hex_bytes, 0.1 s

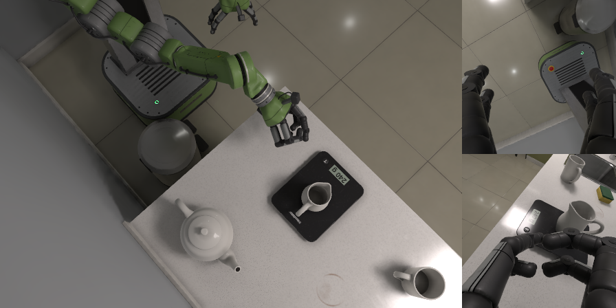R 166 1099 325, 67 53 -52, -42 -30 -85, 0, tips 0 0 147, 18 11 108, -18 11 109, -18 -11 109. L -24 1310 793, -6 99 -9, -97 -8 -24, 126, tips 18 74 147, 18 -74 147, -18 -74 147, -18 74 147. Camera 2144, -2 97 25, 100 2 0

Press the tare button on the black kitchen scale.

7AA7DC83A800800800FFF8008008008008008008008008008008008007F47F786B800800800000800800800800800800800800800800800800
